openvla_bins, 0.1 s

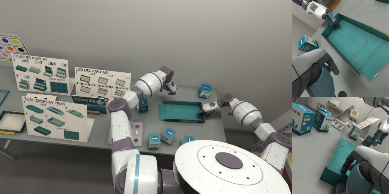R 461 153 1473, -21 61 77, -98 -17 -14, 13, tips 24 33 134, 27 78 135, 9 55 81. L 155 -40 1472, -38 31 87, -90 -35 -27, 32, tips 24 -22 136, 24 -94 138, 8 -54 93. Base. Camera 1269, 9 -58 -81

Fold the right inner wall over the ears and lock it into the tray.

128 129 128 127 128 128 24 128 129 128 128 128 128 128 128 128 128 128 128 128 128 128 69 128 128 128 128 128 128 128 128 128 128 128 128
